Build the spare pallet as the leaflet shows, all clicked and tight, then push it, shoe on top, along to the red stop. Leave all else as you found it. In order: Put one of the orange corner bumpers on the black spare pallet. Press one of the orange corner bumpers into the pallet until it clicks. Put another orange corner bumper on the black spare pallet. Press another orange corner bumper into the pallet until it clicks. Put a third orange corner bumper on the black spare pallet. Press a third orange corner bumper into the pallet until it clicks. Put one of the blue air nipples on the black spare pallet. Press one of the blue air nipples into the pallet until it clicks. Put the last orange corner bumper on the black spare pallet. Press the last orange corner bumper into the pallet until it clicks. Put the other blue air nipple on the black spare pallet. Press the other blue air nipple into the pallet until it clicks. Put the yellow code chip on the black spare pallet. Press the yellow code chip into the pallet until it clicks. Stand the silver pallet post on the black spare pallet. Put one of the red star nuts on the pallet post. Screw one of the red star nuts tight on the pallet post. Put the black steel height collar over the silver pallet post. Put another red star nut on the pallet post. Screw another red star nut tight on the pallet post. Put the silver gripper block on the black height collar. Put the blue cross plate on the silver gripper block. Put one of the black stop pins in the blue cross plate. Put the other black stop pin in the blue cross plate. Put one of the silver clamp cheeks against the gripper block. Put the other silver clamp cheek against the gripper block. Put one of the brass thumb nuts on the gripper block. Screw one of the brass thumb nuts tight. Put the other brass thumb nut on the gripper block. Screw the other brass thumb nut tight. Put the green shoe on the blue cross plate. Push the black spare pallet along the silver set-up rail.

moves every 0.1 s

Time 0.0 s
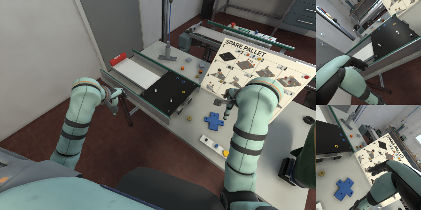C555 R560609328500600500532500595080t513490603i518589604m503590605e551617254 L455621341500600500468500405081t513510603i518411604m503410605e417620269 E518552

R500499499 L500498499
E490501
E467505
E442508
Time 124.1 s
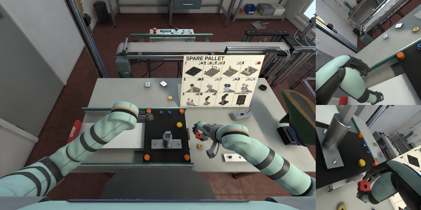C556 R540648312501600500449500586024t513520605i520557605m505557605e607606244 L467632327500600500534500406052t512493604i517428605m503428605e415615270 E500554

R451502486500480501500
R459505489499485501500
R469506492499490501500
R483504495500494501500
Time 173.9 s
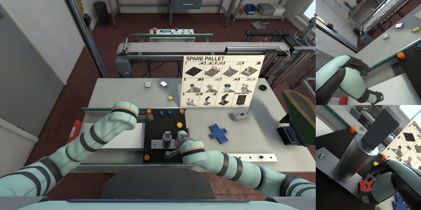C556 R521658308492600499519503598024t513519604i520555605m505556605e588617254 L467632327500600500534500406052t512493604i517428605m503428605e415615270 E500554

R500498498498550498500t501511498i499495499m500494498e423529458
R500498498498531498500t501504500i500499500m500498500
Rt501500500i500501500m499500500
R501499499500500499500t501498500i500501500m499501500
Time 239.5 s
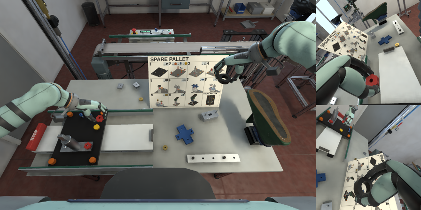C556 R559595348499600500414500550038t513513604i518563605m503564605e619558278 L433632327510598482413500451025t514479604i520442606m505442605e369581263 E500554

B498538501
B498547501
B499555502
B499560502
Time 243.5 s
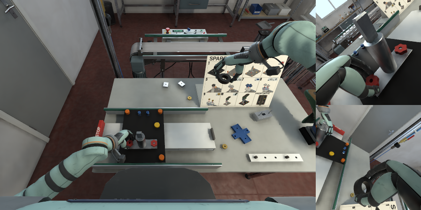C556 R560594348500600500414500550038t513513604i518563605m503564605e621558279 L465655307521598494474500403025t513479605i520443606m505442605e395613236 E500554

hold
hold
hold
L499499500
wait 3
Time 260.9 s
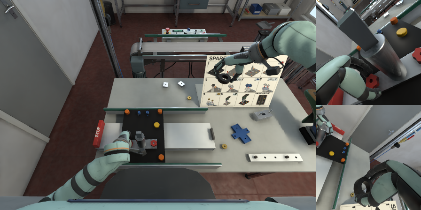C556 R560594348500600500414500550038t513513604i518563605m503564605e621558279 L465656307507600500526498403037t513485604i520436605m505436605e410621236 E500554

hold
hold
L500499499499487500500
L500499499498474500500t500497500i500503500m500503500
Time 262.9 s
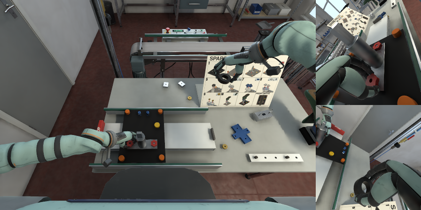C556 R560594348500600500414500550038t513513604i518563605m503564605e622558278 L465656307506600500420505440025t514480604i520443605m505442606e379589268 E500554

L499498499500500499500t500501500i500499500m500499500
L499498499500495500500t499502500i500498500m500498500
L500499499498477500500t499502500i500498500m500497500
L501499499497457499500t499504500i500496500m500496500
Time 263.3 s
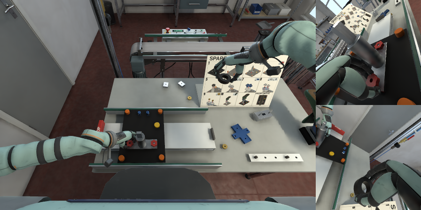C556 R560594348500600500414500550038t513513604i518563605m503564605e622558278 L465656307506600499430504429030t513482604i520440606m505440605e380593264 E500554

L500499499498448500500i500497500e534554449
L499498499498446501500t500502500i500497500m500498500
L500498500498446501500m500499500
L500499499498449501500
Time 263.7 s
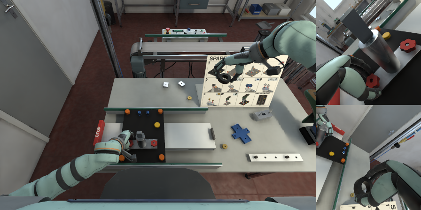C556 R560594348500600500414500550038t513513604i518563605m503564605e622558279 L465656307508600500503499400036t513485604i520437606m505437605e400616242 E500554

L500499498498468501500m500499500e549521476
L500498499500489501500
hold
hold
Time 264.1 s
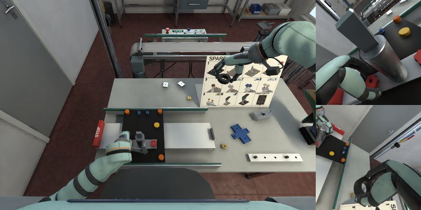C556 R560595348500600500414500550038t513513604i518563605m503564605e621558279 L465657307507600500531498405037t513485604i520436606m505436606e412621236 E500554

L498499498
hold
L500499499499488500500t500495500i500506500m500505500
L500499500498466500500
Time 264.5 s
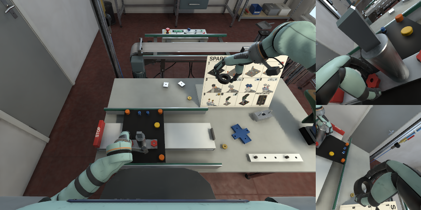C556 R560594348500600500414500550038t513513604i518563605m503564605e622558279 L465657307507600500538497407035t513484604i520437606m505437606e416623235 E500554

L500499499498464500500i500506500m500506500e563510485
L501498498499482501500t500501500i500506500m500506500
L500499499500497501500i499502500m500506500
L498499499500502500500t500497500i499504499m500502499
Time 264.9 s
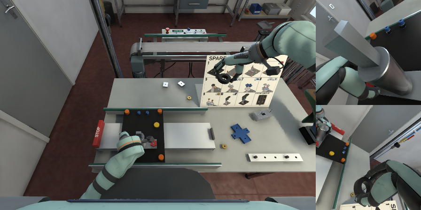C556 R560594348500600500414500550038t513513604i518563605m503564605e621558279 L465656307506600500565496424028t513482604i521442606m505442606e431625230 E500554

L499499499501514500500t501490498i499506498m500504497
L500499499503535500500t501484497i499508498m500506497e439490517
L500498499504549500500i499508498
L499498499503553499500t501485497i499508498m500508498e416466540
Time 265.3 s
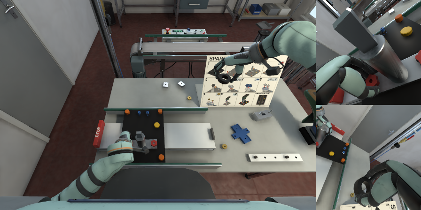C556 R560594348500600500414500550038t513513604i518563605m503564605e621558279 L465657307506600501524500403024t513480604i520444606m505442605e410621238 E500554

L499499499502553499500
L499498499503553499500e439448549
L500498499503553499500i498509497
L500499499502553499500
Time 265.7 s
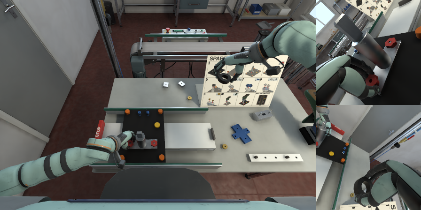C556 R560594348500600500414500550038t513513604i518563605m503564605e622558278 L466657307506600501445504416024t513480605i520444605m505443605e383599258 E500554

L499498499502540499500t500493499i499504499m500504499
L498498500501517499500t501500500i501500500m500501500
L499498500t500501500i501499500m500499500
L499498499500499499500t499502500i500499500m500498500
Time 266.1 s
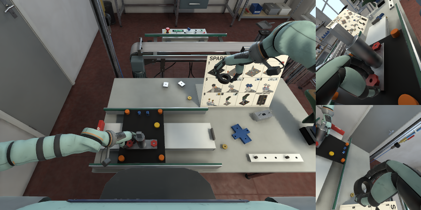C556 R560594348500600500414500550038t513513604i518563605m503564605e621558278 L465656307506600500420505441027t514481605i521442606m505442606e378588269 E500554

L500498499499487499500t499502500i500498500m500498500
L501499499498467500500t500503500i500498500m500497500
L500499499497454500500t500505500i499494500m500495500e525548454
L499498499498449500500t500504500
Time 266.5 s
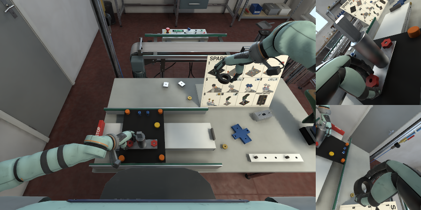C556 R560594348500600500414500550038t513513604i518563605m503564605e622558278 L465657307507600499452502412033t513484605i521439606m505438606e384601256 E500554

L500498499498448500500t500502500i499497500
L500499500498447501500e566547456
L500499499498459501500
L500499498499481501500
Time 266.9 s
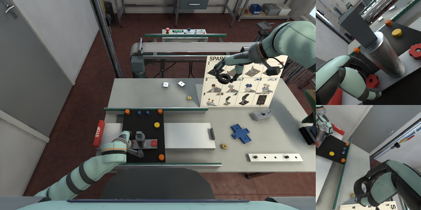C556 R560594348500600500414500550038t513513604i518563605m503564605e621558279 L465657307508600500522498402038t513486605i520436606m505436606e407620239 E500554

L499499499
L498499499501499501500
hold
hold
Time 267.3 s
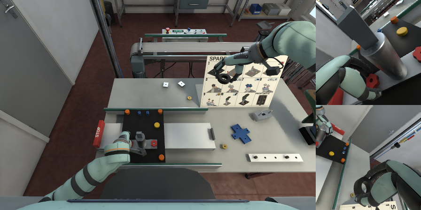C556 R560594348500600500413500550038t513513604i518563605m503564605e621558279 L465657307507600500526498403038t513486605i520436606m505436606e410621237 E500554

L500498499499487500500
L500498500498474500500t500496500i500504500m500504500
L501499499498470500500t500494500i500506500m500506500e550511487
L501499499499473500500t500494500i500506500m500506500
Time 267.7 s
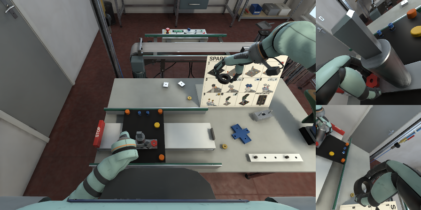C556 R560594348500600500414500550038t513513604i518563605m503564605e621558279 L465657307507600500554496416032t513483605i520439606m505439606e425624232 E500554

L499499499499484501500t500495500i500506500m500506500
L499499498500496501500t500495500i500502500m500501499
L499499498501501500500t500497499i500503499m500503498
L499499498501506500500t500492498i499505499m500505498
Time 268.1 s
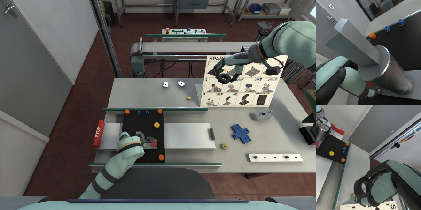C556 R560594348500600500413500550038t513513604i518563605m503564605e621558279 L465657307507600500564496424027t513480605i520442606m505441606e431625231 E500554

L499499499502524500500t501486496i499508497m500508497
L499499500503543500500t500485496i499509498m500509498e425484525
L499499499503552500500m500509497
L499499499503553499500
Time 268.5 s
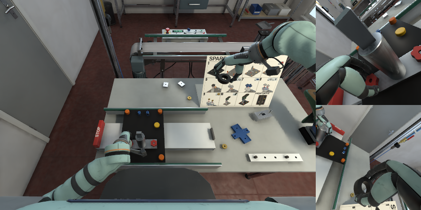C556 R560594348500600500414500550038t513513604i518563605m503564605e621558279 L465657307506600501514500401024t513479604i520443605m505442606e404618241 E500554

L499498499503553499500t501486496e432451548
L499498499502554500500
L500499499502554500500
L500498499503549499500t501489497i499506498m500506498
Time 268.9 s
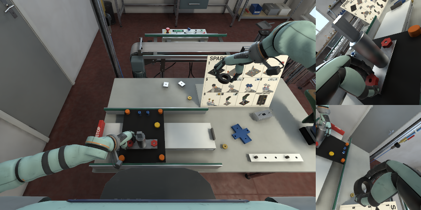C556 R560594348500600500414500550038t513513604i518563605m503564605e622558278 L466657307505600500437504422024t513479604i520443606m505442605e382596262 E500554

L499497500502529498500t501496499i500502499m500502499
L499498500t501500500i500499500m500499500
L499498499499500499500t499501500i500499500m500498500
L500498499499495500500t499502500i500498500m500498500
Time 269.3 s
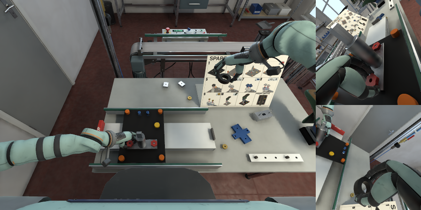C556 R560594348500600500414500550038t513513604i518563605m503564605e622558278 L465657307507600500420505440027t514480604i521441606m505440606e378588269 E500554

L501499499498477500500t499502500i500498500m500498500
L501499499497457500500t500505500i500494500m500495500e518544457
L499498499498448500500t500505500m500496500
L499498499498446500500t500503500i499497500
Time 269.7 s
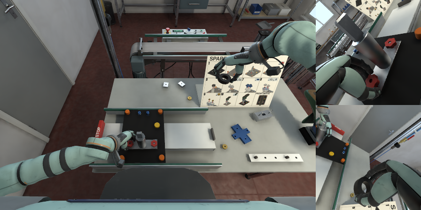C556 R560594348500600500414500550038t513513604i518563605m503564605e622558278 L465657307507600499463502407036t513484604i521436606m505436606e386604254 E500554

L500499499498445500500
L500499499498449501500e571542459
L499499498498469502500
L499499499500489502500
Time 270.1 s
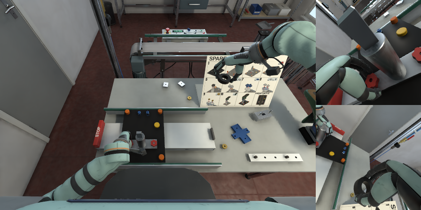C556 R560594348500600500414500550038t513513604i518563605m503564605e621558279 L465657307507600499529497404038t513486604i520436606m505436606e410621238 E500554

hold
hold
hold
hold
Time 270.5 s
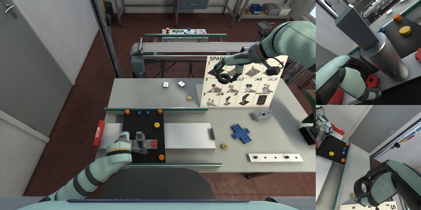C556 R560594348500600500413500550038t513513604i518563605m503564605e621558279 L465657307507600500531498405038t513486604i520436606m505436606e412621237 E500554

L501498499499477500500t500495501i500506500m500506500
L500498499497458500500e572515479
L500499498498471500500t500495500i500506500m500506500
L501499499500492501500t500494500i500506500m500506500
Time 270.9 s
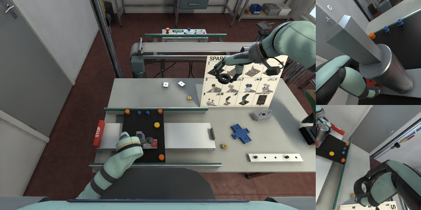C556 R560594348500600500414500550038t513513604i518563605m503564605e621558279 L465657307507600500563495422029t513482605i520440606m505440606e430625231 E500554

L499499499500501500500t500494500i500501500m500501500
L498499499501506500500t500499499i500503499m500502499
L499499499502524500500t500494498i499505498m500504498
L500499499503543500500t500488496i499508498m500507497e426484525
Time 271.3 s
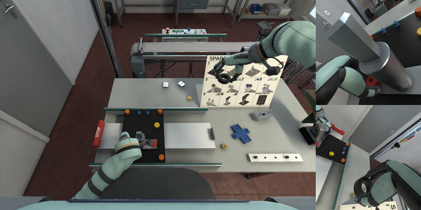C556 R560594348500600500413500550038t513513604i518563605m503564605e621558279 L465657307506600500551497414026t514480605i520442605m505442606e422624233 E500554

L499499499503552500500t500484496i499509498m500508497
L499498499503554499500
L499498499503553499500e433450547
L500498499503553499500
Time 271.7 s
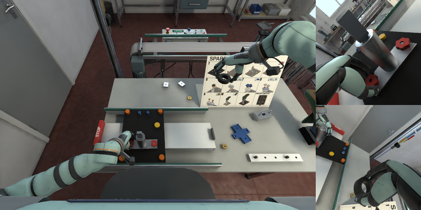C556 R560594348500600500414500550038t513513604i518563605m503564605e622558279 L466657307506600501474502404024t513479604i520443605m505442605e390608251 E500554

L500498499502554499500
L499498499502550499500t501489497i499505498m500506498
L499498500502529499500t501496499i500502499m500502499
L499498500t501501500i500499500m500499500
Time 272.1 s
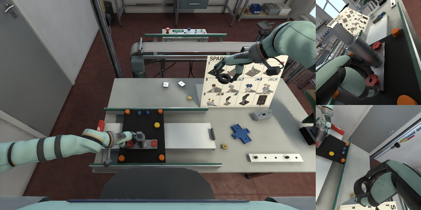C556 R560594348500600500414500550038t513513604i518563605m503564605e622558278 L465657307506600500421505438024t513479604i520443605m505442605e379588269 E500554

L499498499500500499500t499501500i500499500
L500498498499495499500t499502500i500498500m500498500
L500499499498478500500t499502500i500498500m500497500
L500499499497459500500t500505500i500495500m500495500e517542460
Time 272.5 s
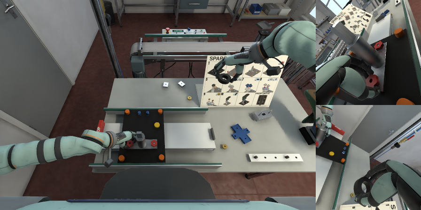C556 R560594348500600500414500550038t513513604i518563605m503564605e621558278 L465657307507600500425505434029t513481604i521441605m504440605e380592265 E500554

L500498499497450500500
L500498499498448500500t500503500m501498500
L500499499498448501500i499499500
L500499499498452501500
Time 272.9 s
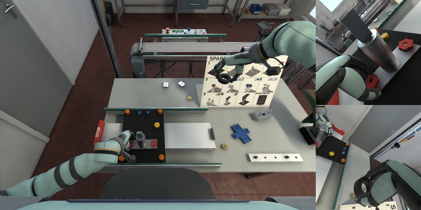C556 R560594348500600500414500550038t513513604i518563605m503564605e622558279 L465657307508600499499499400037t513485604i520436605m505436605e398614245 E500554

L499499499499470501500e544523477
L499499499500489502500
hold
hold
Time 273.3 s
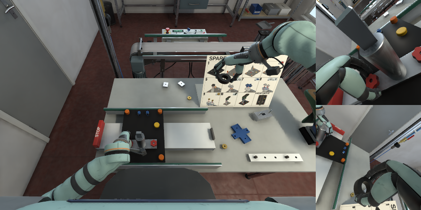C556 R560594348500600500414500550038t513513604i518563605m503564605e621558279 L465657307506600500526498403037t513486604i520436605m505436605e408620238 E500554

L499498498
hold
L500499499500493500500
L500499500499481499500
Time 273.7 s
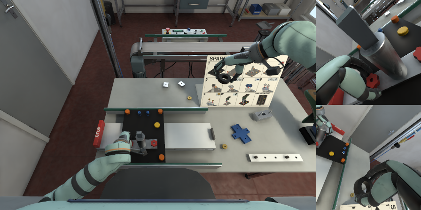C556 R560594348500600500414500550038t513513604i518563605m503564605e621558279 L465657307507600500530498405037t513486604i520436605m505436605e411621237 E500554

L500499499498473500500t500495500i500505500m500505500e545512485
L500499499498470500500
L499499499499477501500t500495500i500505500m500505500
L499499498500491501500t500496500i500505500m500506500
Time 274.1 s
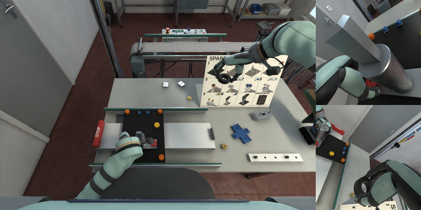C556 R560594348500600500414500550038t513513604i518563605m503564605e621558279 L465657307507600500564495423029t513481604i520440605m505440606e430625231 E500554

L499499499500500500500t500496500i501500500m500501500
L499499499500502500500t500499500
L499499499502514500500t500496499i499503499m500504498
L499499499503535500500t501490498i499507499m500507498e437489520
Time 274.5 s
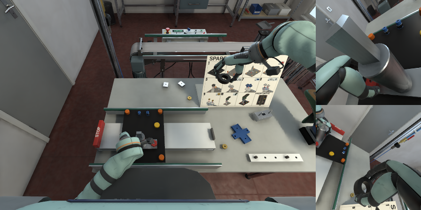C556 R560594348500600500413500550038t513513604i518563605m503564605e621558279 L465657307507600500557497418027t513480605i520441605m505441606e426625232 E500554

L499499499503549500500t501487496i499508498m500508497
L499499500503553499500t501486496m500509497e418463541
L499499499503553499500
L500498499503553499500m500507498
